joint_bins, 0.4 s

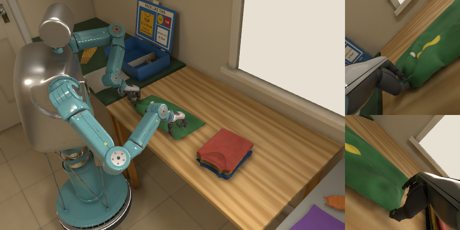R joints 35 49 -35 114 38 -65 25, 523 -242 46, 5 1 -100, 95 31 5, 46, tips 15 5 124, 15 89 125, 6 44 74. L joints 100 13 -122 128 45 -95 144, 388 78 36, 0 0 -100, -94 -35 0, 0, tips 16 -39 123, 16 -55 124, 7 -45 62. Torso joints 240. Base. Camera 196 -1210 989, 23 73 -64, 93 -35 -7

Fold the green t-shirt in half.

125 127 127 125 125 133 127 123 128 128 128 128 128 128 128 128 128 125 128 126 126 124 129 128 0 128 135 129 127 121 129 128 129 133 128 128 128 128
